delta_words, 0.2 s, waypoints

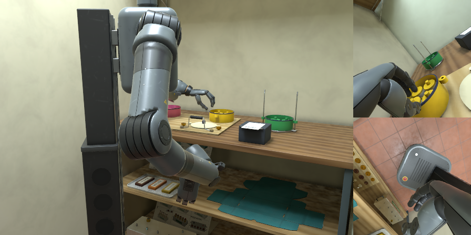R 47 493 1035, 0 36 93, -24 91 -34, 35, tips 17 21 124, 26 72 125, 6 73 124, -15 73 121. L 184 312 1740, 50 86 -11, -84 52 19, 21, tips 17 -28 123, 25 -65 124, 6 -65 125, -14 -66 121. Base. Camera 1244, 0 21 98, 100 1 0

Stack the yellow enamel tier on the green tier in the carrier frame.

R right 0 close 1t500500500i500500500m500500500r500500500 L right 1 down 8 near 1 tipaway 0 open 1t500501500i500500500m500500500r500500500 B500500500
